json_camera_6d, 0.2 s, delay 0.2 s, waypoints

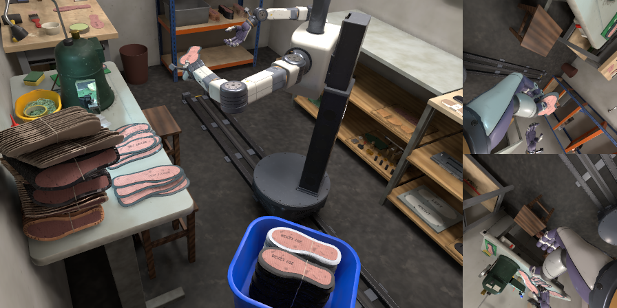R -25 -664 1988, -86 30 -40, -11 67 73, 47, tips 15 16 124, 21 78 126, 4 78 126, -13 78 122, -28 80 109. L -213 -430 1689, -15 -74 65, 24 -67 -70, 0, tips 16 -39 124, 22 -55 125, 5 -51 125, -12 -48 121, -27 -50 109. Base. Camera 1706, 6 -76 -65
{"right": {"position": [-0.025, -0.664, 1.988], "rotation": [-0.490, -0.675, 0.551, -0.109, 0.675, 0.730], "gripper": 0.047, "thumb": [0.015, 0.016, 0.124], "index": [0.021, 0.078, 0.126], "middle": [0.004, 0.078, 0.126], "ring": [-0.013, 0.078, 0.122], "little": [-0.028, 0.080, 0.109]}, "left": {"position": [-0.213, -0.430, 1.689], "rotation": [-0.959, -0.052, -0.280, 0.241, -0.669, -0.703], "gripper": 0.000, "thumb": [0.016, -0.039, 0.124], "index": [0.022, -0.055, 0.125], "middle": [0.005, -0.051, 0.125], "ring": [-0.012, -0.048, 0.121], "little": [-0.027, -0.050, 0.109]}, "base": [0.000, 0.000, 0.000]}

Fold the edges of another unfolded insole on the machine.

{"right": {"position": [-0.045, -0.629, 1.939], "rotation": [-0.600, -0.641, 0.479, -0.158, 0.681, 0.715], "gripper": 0.047, "thumb": [0.015, 0.016, 0.124], "index": [0.021, 0.078, 0.126], "middle": [0.004, 0.078, 0.126], "ring": [-0.013, 0.078, 0.122], "little": [-0.028, 0.080, 0.109]}, "left": {"position": [-0.192, -0.497, 1.772], "rotation": [-0.974, -0.139, -0.178, 0.225, -0.653, -0.723], "gripper": 0.000, "thumb": [0.015, -0.051, 0.120], "index": [0.021, -0.049, 0.123], "middle": [0.004, -0.047, 0.123], "ring": [-0.012, -0.048, 0.121], "little": [-0.027, -0.050, 0.109]}, "base": [0.000, 0.000, 0.000]}
